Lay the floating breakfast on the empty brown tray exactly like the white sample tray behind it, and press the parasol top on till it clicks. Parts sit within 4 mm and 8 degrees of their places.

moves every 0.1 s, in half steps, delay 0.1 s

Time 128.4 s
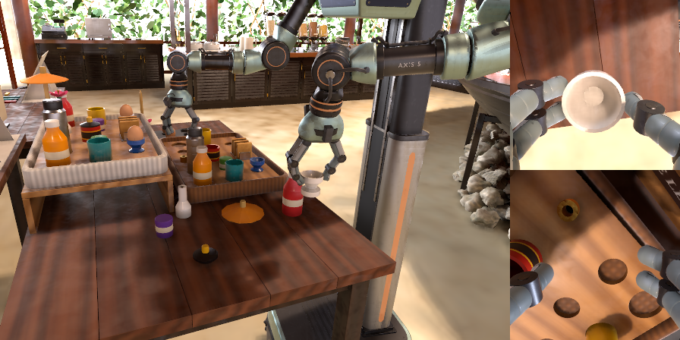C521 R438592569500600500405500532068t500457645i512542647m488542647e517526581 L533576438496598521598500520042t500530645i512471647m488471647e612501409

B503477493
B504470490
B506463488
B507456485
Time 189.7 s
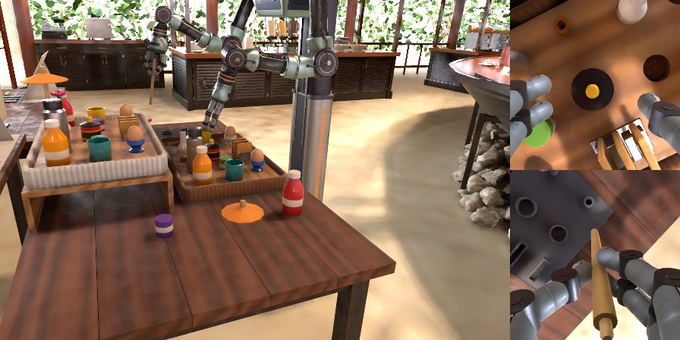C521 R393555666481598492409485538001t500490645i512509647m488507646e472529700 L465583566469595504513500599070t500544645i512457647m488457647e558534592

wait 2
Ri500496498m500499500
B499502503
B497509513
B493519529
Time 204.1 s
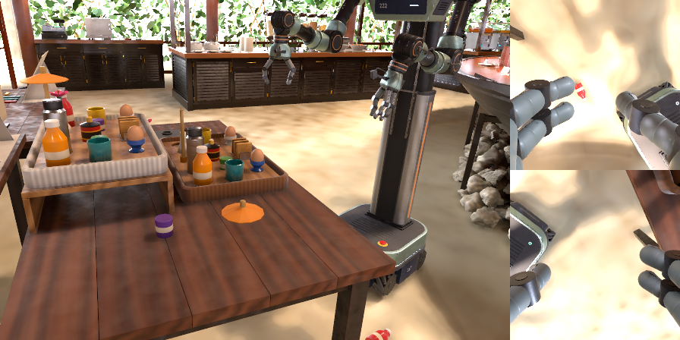C521 R527558650498600500400498508072t500455645i512544647m488544647e583521699 L608572572469595497488500599033t500526646i512476646m488475646e682532625

B457510489
B466507491
B473505493
B481504496
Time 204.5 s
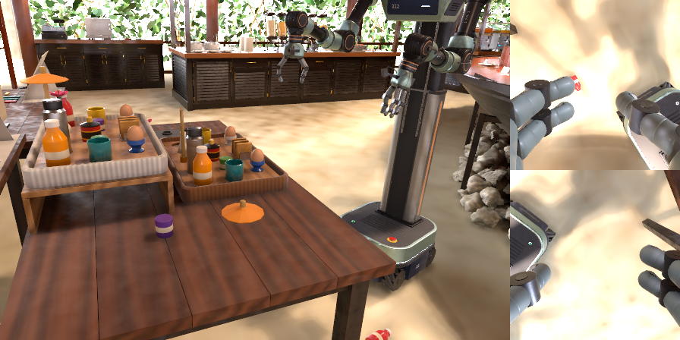C521 R541558663498600500401498511072t500455645i512544647m488544647e600520711 L620572583469595497491500600033t500526646i512476646m488475646e696532633

B490502498
hold
hold
hold
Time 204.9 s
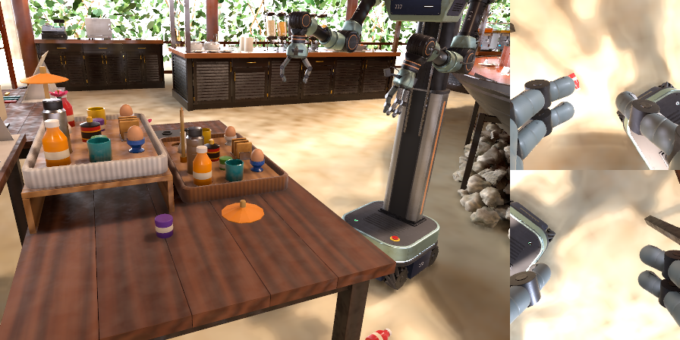C521 R544558666498600500401498512072t500455645i512544647m488544647e604520715 L622572585469595498492500600033t500526646i512476646m488475646e700532636

hold
hold
hold
hold
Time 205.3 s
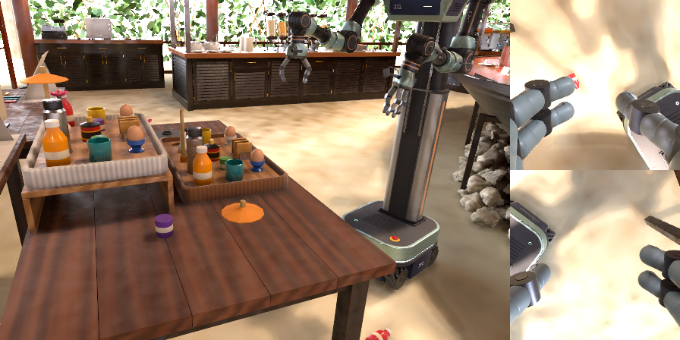C521 R544558666498600500401498512072t500455645i512544647m488544647e605521715 L622572585469595498492500600033t500526646i512476646m488475646e700532636

hold
hold
hold
hold
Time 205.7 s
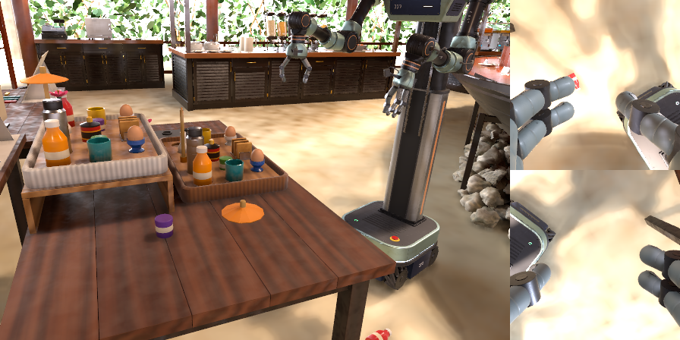C521 R544558666498600500401498512072t500455645i512544647m488544647e605521715 L622572585469595498492500600033t500526646i512476646m488475646e700532636

R503500503 L503500503
R503508503e499508498 L503508503e499508498
R502516501e499516498 L502516501e497518497
R502524501e497524497 L500522500e497526497
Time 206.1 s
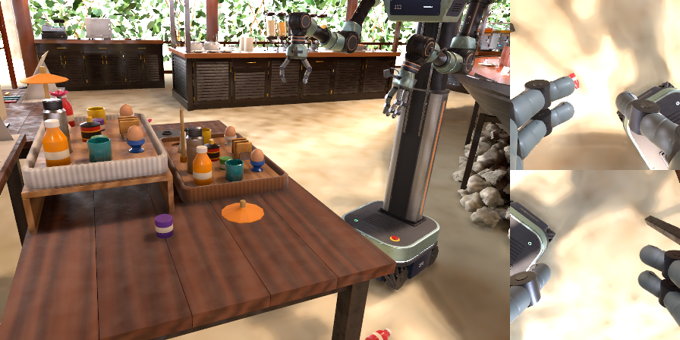C521 R544559666498600500401498512072t500455645i512544647m488544647e605521715 L622573585469595498492500600033t500526646i512476646m488475646e700532636

R500526500e497528497 L500526500e497530497
R501534502e498536499 L501534502e498536499
R501540502e498540499 L501542502e498542499
R501546502e498542499 L501546502e498542499
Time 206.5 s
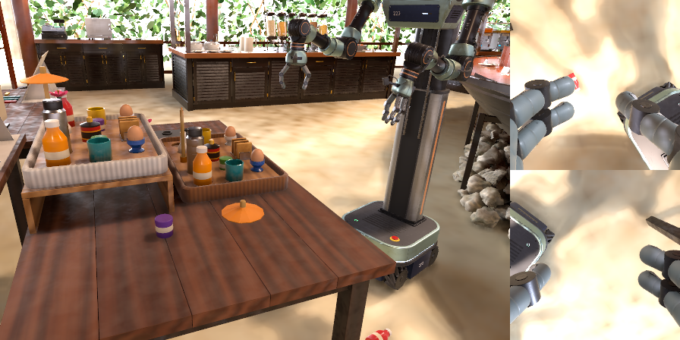C521 R544566666498600500401498512072t500455645i512544647m488544647e605527715 L622580585469595498492500600033t500526646i512476646m488475646e700539636

R502552501e500542500 L502552501e498542499
R502550501e500544500 L502548501e499544498
R502544501e499544498 L502544501e499544498
R502542501e499544498 L502542501e499544498
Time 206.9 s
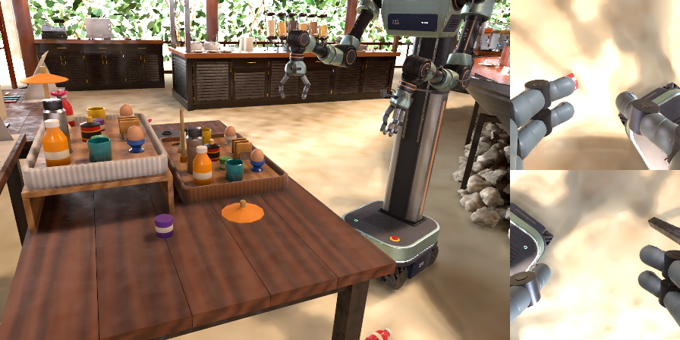C521 R544577666498600500401498512072t500455645i512544647m488544647e605536715 L622590585469595498492500600033t500526646i512476646m488475646e700547636

R501542502e498542499 L502542501e498544499
R503542503e498542499 L501542502e498544499
R501542502e498542499 L501544502e498544499
R502540501e499542498 L501542502e498542499
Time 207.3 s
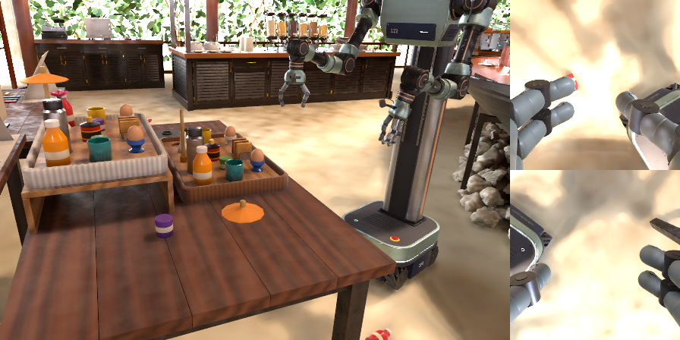C521 R544586666498600500401498512072t500455645i512544647m488544647e605546715 L622599585469595498492500600033t500526646i512476646m488475646e700557636

R502542501e499542498 L502542501e499542498
R502542501e499542498 L502540501e497544497
R502540501e499542498 L502538501e497544497
R502540501e499542498 L502542501e497544497
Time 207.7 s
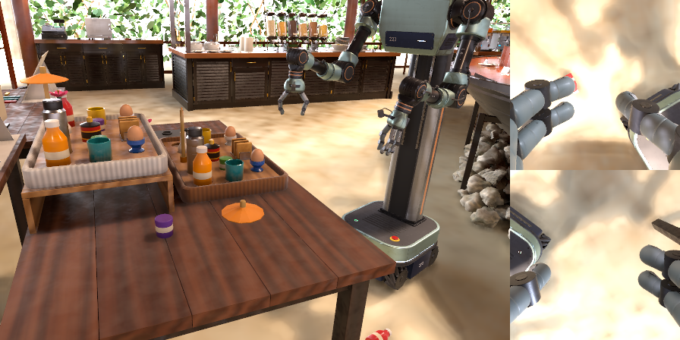C521 R544595666498600500401498512072t500455645i512544647m488544647e605555715 L622608585469595498492500600033t500526646i512476646m488475646e700566636

R501540502e498542499 L502542501e499544498
R501540502e498542499 L501542502e498542499
R501540502e498542499 L501540502e496542499
R502544501e498542499 L501544502e498544499
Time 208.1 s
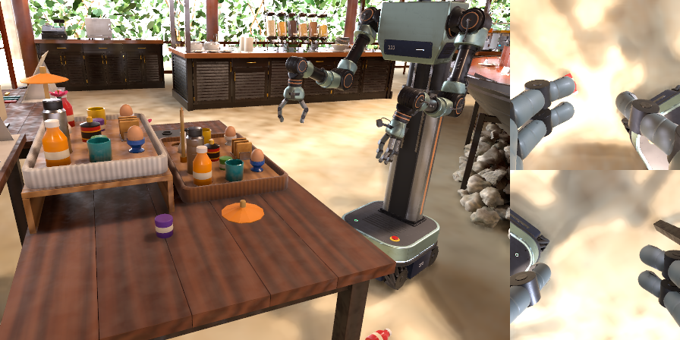C521 R544603666498600500401498512072t500455645i512544647m488544647e605563715 L622617585469595498492500600033t500526646i512476646m488475646e700574636

R502544501e499542498 L500542500e499542498
R502544501e499542498 L500542500e497544497
R501540502e498542499 L500540500e497544497
R501542502e498544499 L502544501e498544499
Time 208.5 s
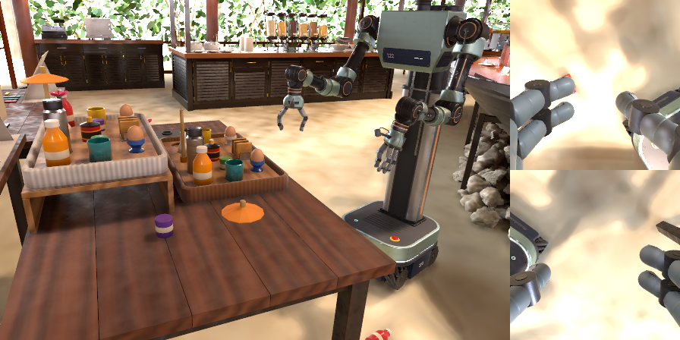C521 R544613666498600500401498512072t500455645i512544647m488544647e605572715 L622626585469595498492500600033t500526646i512476646m488475646e700583636

R501542502e498542499 L502542501e498544499
R502540501e499540498 L502540501e498542499
R502538501e499542498 L501538502e498542499
R502542501e499542498 L501542502e498544499
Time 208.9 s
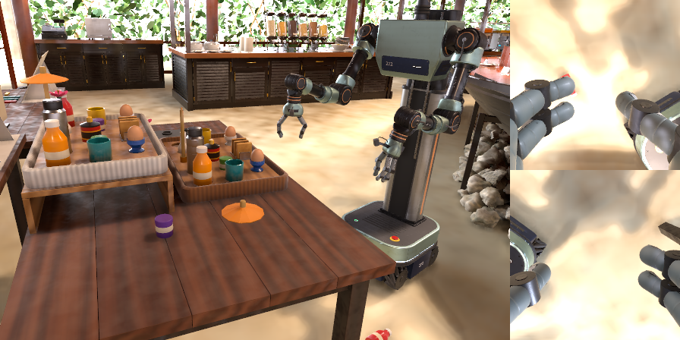C521 R544621666498600500401498512072t500455645i512544647m488544647e605581715 L622635585469595498492500600033t500526646i512476646m488475646e700592636

R500544500e498542499 L501544502e498544499
R500542500e498542499 L502542501e499544498
R500538500e498540499 L500538500e499542498
R501540502e498542499 L502540501e499542498
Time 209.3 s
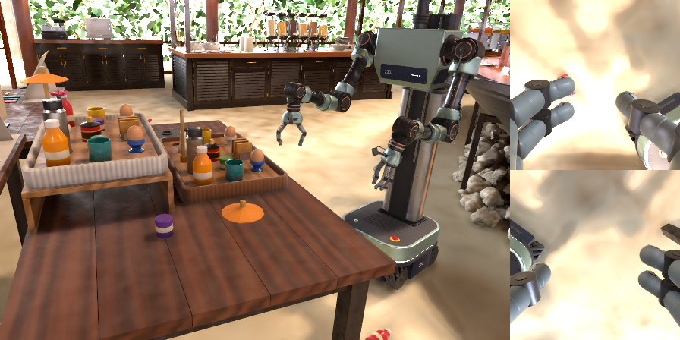C521 R544629666498600500401498512072t500455645i512544647m488544647e605590715 L622643585469595498492500600033t500526646i512476646m488475646e700601636

R501544502e500544500 L502544501e498544499
R501540502e498542499 L502542501e498544499
R502540501e499542498 L500540500e498542499
R502540501e499542498 L500540500e498542499
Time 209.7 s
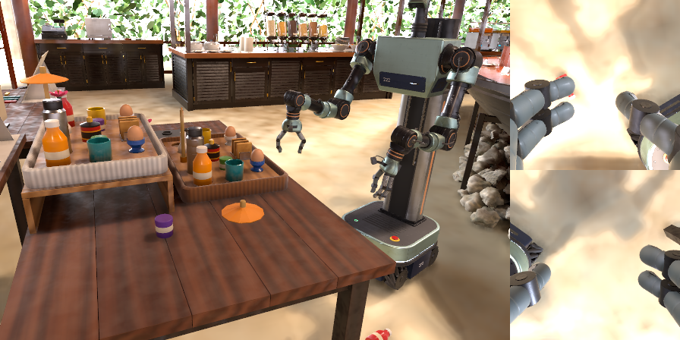C521 R544639666498600500401498512072t500455645i512544647m488544647e605599715 L622653585469595498492500600033t500526646i512476646m488475646e700610636

R502542501e499542498 L501540502e498542499
R502542501e498542499 L501542502e498544499
R502542501e498544499 L501542502e498544499
R502538501e498542499 L500540500e499544498
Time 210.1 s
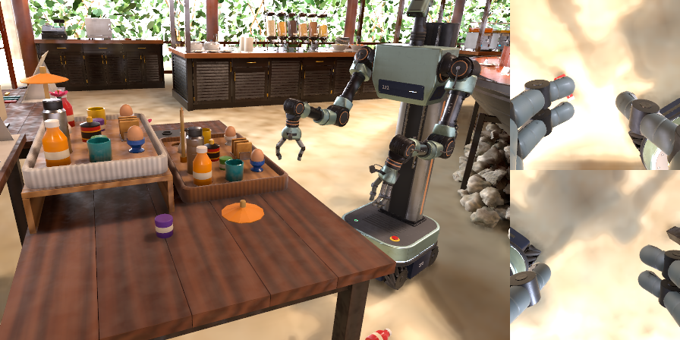C521 R544648666498600500401498512072t500455645i512544647m488544647e605608715 L622662585469595498492500600033t500526646i512476646m488475646e700619636

R501534502e497542497 L502536501e497544497
R499526502e497538497 L502526501e497540497
R500522500e497528497 L502520501e497528497
R500516500e499516498 L500514500e497516497
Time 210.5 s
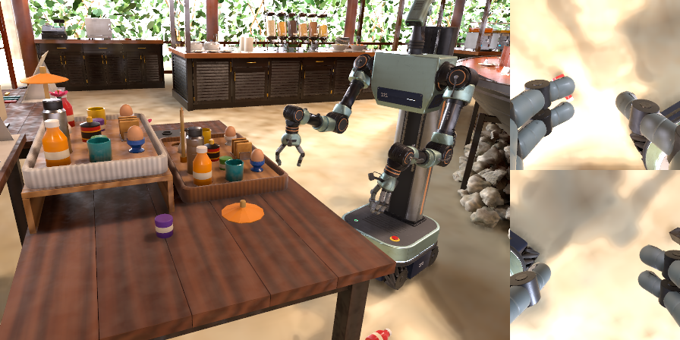C521 R544655666498600500401498512072t500455645i512544647m488544647e605617715 L622669585469595498492500600033t500526646i512476646m488475646e700628636

Re498506499 L500508500e498506499
hold
hold
hold
R502504501 L502504501
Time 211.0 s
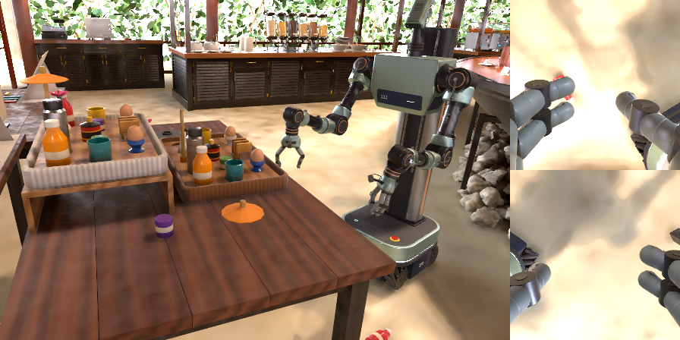C521 R544656666498600500401498512072t500455645i512544647m488544647e604619715 L622670585469595498492500600033t500526646i512476646m488475646e700630636

R502510501e500510500 L502508501e498510499
R502516501e498518499 L502516501e498518499
R501522502e498526499 L500522500e498526499
R500526500e498530499 L499528502e498530499
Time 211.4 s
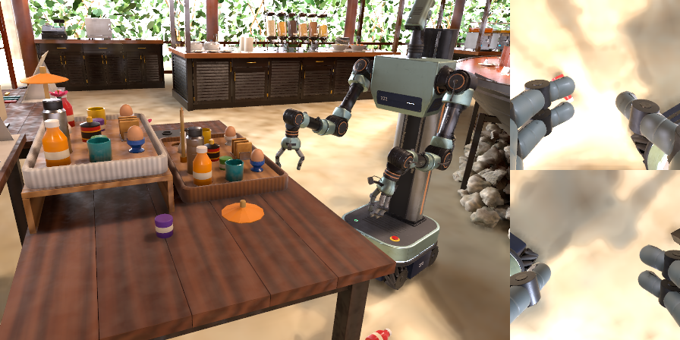C521 R544659666498600500401498512072t500455645i512544647m488544647e605621715 L622673585469595498492500600033t500526646i512476646m488475646e700632636

R502536501e498536499 L501536502e498538499
R502542501e498540499 L502540501e500542500
R501548502e500544500 L502548501e500544500
R499552502e500544500 L500552500e500544500
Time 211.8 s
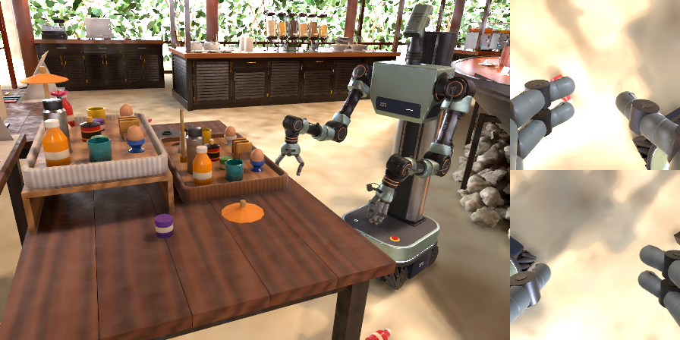C521 R544666666498600500401498512072t500455645i512544647m488544647e605628715 L622680585469595498492500600033t500526646i512476646m488475646e700640636

R500550500e500544500 L500550500e500544500
R502548501e500544500 L502546501e498544499
R502542501e500544500 L502542501e498544499
R502540501e500544500 L502542501e498544499
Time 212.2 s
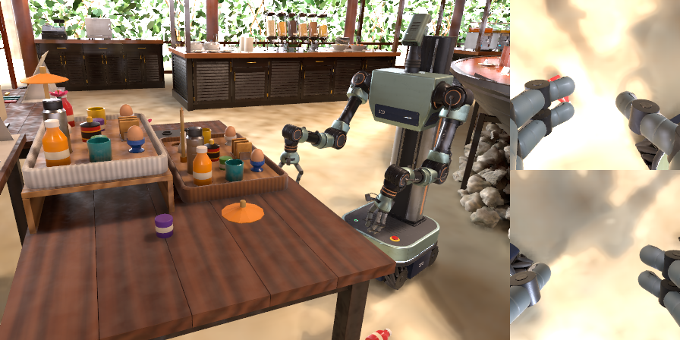C521 R544677666498600500401498512072t500455645i512544647m488544647e605638715 L622690585469595498492500600033t500526646i512476646m488475646e700649636

R502540501e498544499 L499542502e498544499
R502542501e498544499 L499544502e498544499
R499544502e498542499 L502542501e498544499
R499542502e498544499 L502542501e499544498
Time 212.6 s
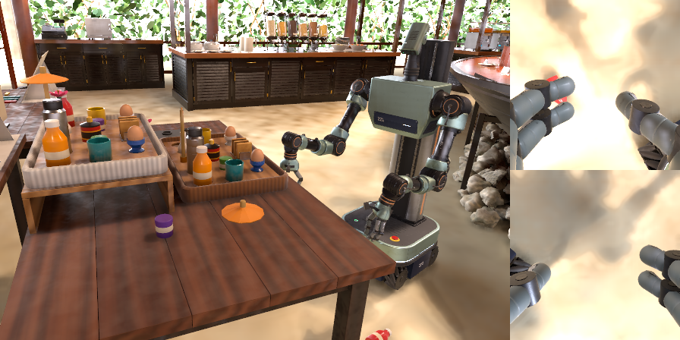C521 R544687666498600500401498512072t500455645i512544647m488544647e605647715 L622701585469595498492500600033t500526646i512476646m488475646e700658636

R502544501e498544499 L502544501e499544498
R502540501e501542498 L500540500e498542499
R502542501e500542500 L500540500e498542499
R499540502e498542499 L500540500e498542499
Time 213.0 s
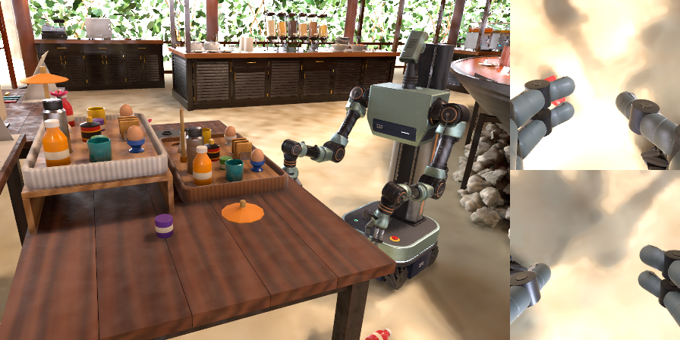C521 R544696666498600500401498512072t500455645i512544647m488544647e605656715 L622709585469595498492500600033t500526646i512476646m488475646e700667636

R500540500e498542499 L502540501e498544499
R500542500e498544499 L501544502e500544500
R502542501e500544500 L502542501e500544500
R502542501e500544500 L500542500e498544499
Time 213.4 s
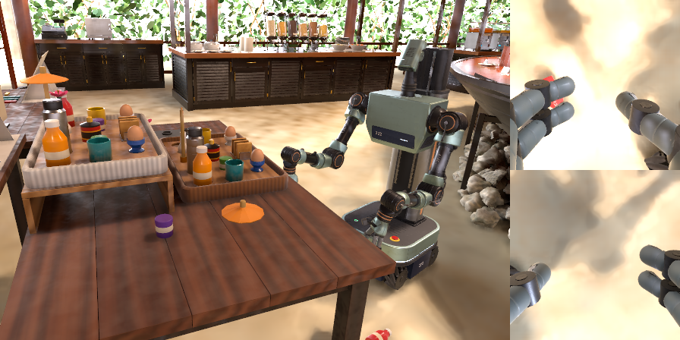C521 R544704666498600500401498512072t500455645i512544647m488544647e605664715 L622718585469595498492500600033t500526646i512476646m488475646e700676636

R502542501e498544499 L500540500e499544498
R500542500e498542499 L500544500e498544499
R500542500e498544499 L501544502e500544500
R500540500e498544499 L502542501e498544499
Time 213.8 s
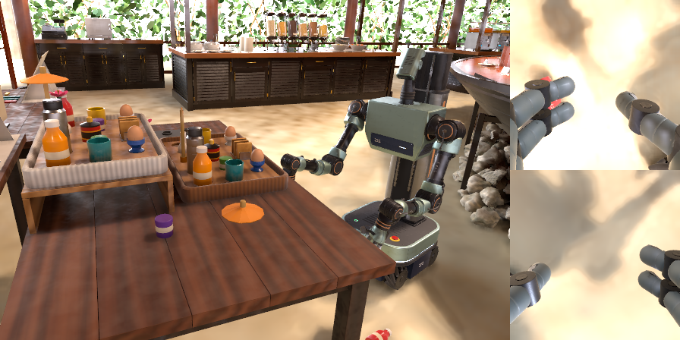C521 R544712666498600500401498512072t500455645i512544647m488544647e605674715 L622726585469595498492500600033t500526646i512476646m488475646e700685636

R501542502e500544500 L500542500e498544499
R501542502e500542500 L500540500e498542499
R502544501e500542500 L500542500e498542499
R500540500e498542499 L502540501e500544500
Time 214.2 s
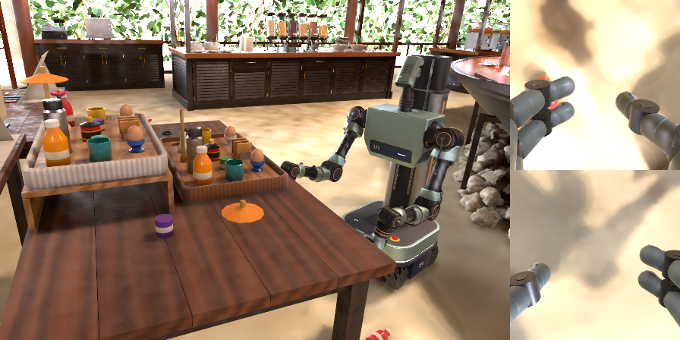C521 R544723666498600500401498512072t500455645i512544647m488544647e605683715 L622736585469595498492500600033t500526646i512476646m488475646e700694636

R500540500e498542499 L500542500e500544500
R500542500e498544499 L500542500e498544499
R502542501e500544500 L500542500e498544499
R502544501e500544500 L502544501e500544500
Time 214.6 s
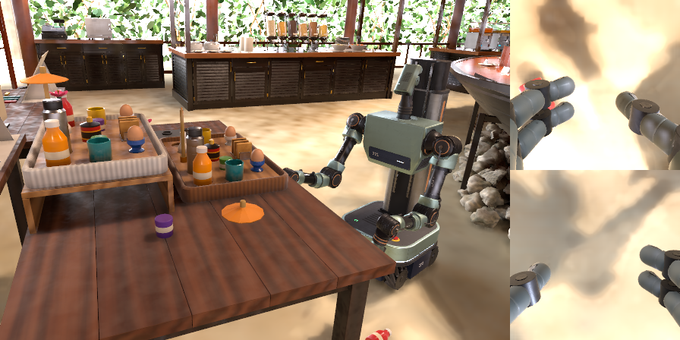C521 R544732666498600500401498512072t500455645i512544647m488544647e605691715 L622745585469595498492500600033t500526646i512476646m488475646e700703636

R500540500e500542500 L501540502e500542500
R500542500e498542499 L499540502e500542500
R500540500e498544499 L500540500e498544499
R502544501e500544500 L500544500e498544499
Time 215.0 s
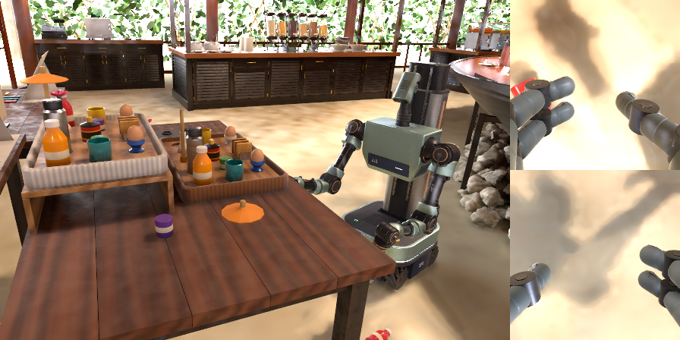C521 R544740666498600500401498512072t500455645i512544647m488544647e605700715 L622754585469595498492500600033t500526646i512476646m488475646e700711636

R500540500e500542500 L500540500e500542500
R499540502e500542500 L500540500e500542500
R499538502e498542499 L502538501e499544498
R502534501e498542499 L502534501e499544498
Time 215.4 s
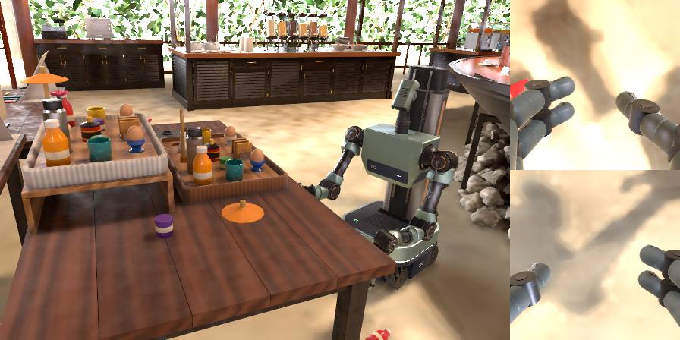C521 R544749666498600500401498512072t500455645i512544647m488544647e605709715 L622763585469595498492500600033t500526646i512476646m488475646e700720636

R502526501e499538498 L500528500e499540498
R500520500e499530498 L500522500e499530498
R500514500e498518499 L500514500e498518499
R500506500
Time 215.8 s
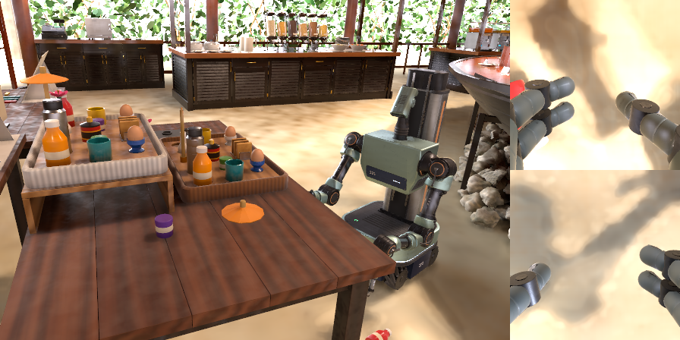C521 R544755666498600500401498512072t500455645i512544647m488544647e604717715 L622769585469595498492500600033t500526646i512476646m488475646e700728636

hold
R500500500
hold
hold
L501502498t500501500i500499500m500499500
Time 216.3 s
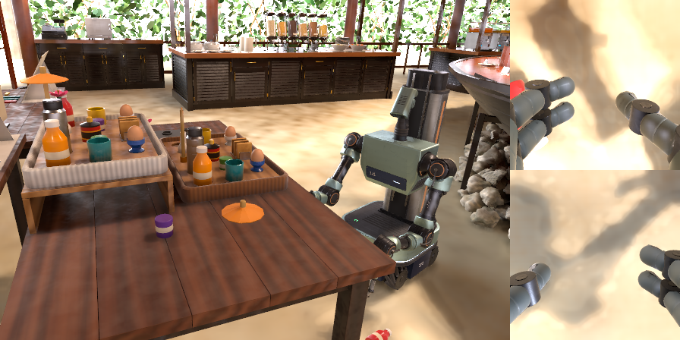C521 R544755666498600500401498512072t500455645i512544647m488544647e604718715 L622769585469595498492500600033t500526646i512476646m488475646e700729636

L503514490498494506500t500509500i500490500m500491500
L504526478495488511500t500517500i500482500m500483500
L512544464493480517500t500516500i500483500m500483500
L517554453490474520500
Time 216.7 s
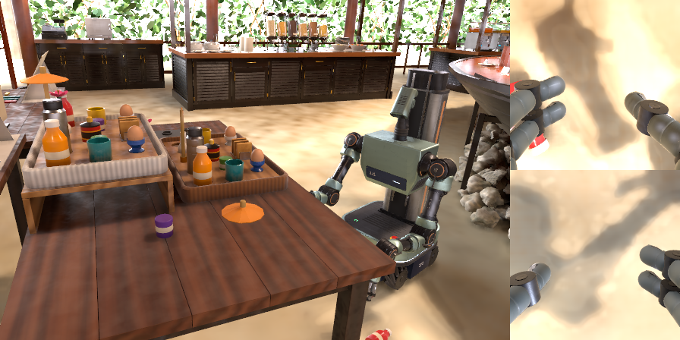C521 R544755666498600500401498512072t500455645i512544647m488544647e604718715 L622773582465593494486501599055t500537646i512465647m488465647e702730636

L527558447489470524500m500495500
L531554448489470526500t500502500
L537546448491470526500
L543540449491470526500
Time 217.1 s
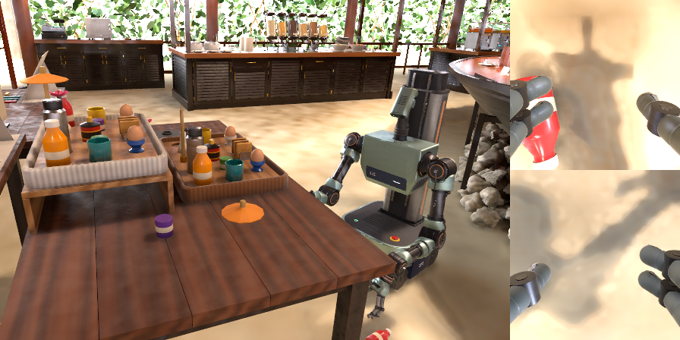C521 R544755666498600500401498512072t500455645i512544647m488544647e604718715 L627784571453586480466503594069t500543646i512458647m488458647e714730635

L547534449490472528500
L550528452489474526500
L546520461490478520500
L535512472493484517500
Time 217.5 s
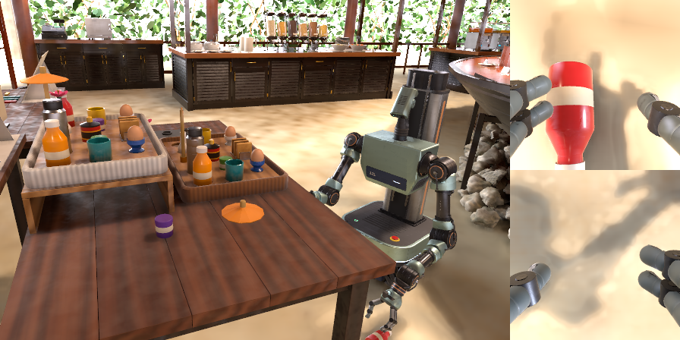C521 R544755666498600500401498512072t500455645i512544647m488544647e604718715 L637791560444575465448501585069t500544646i512457646m488457647e726730633

L519504484495490509500
hold
hold
L499498502500500500500
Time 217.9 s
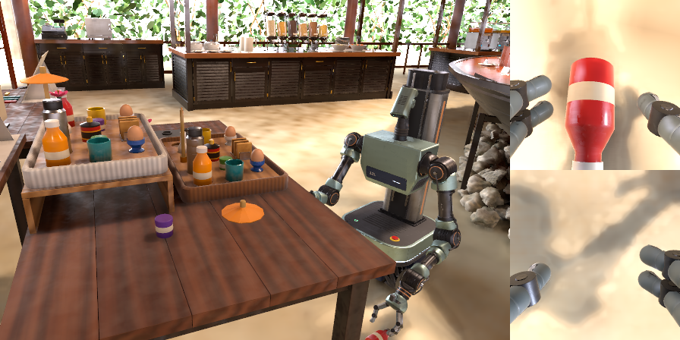C521 R544755666498600500401498512072t500455645i512544647m488544647e604718715 L640792557442571459443500582069t500544646i512457646m488457647e730729633

L500500500
L501512498
L501528496
L501546498
L500558500
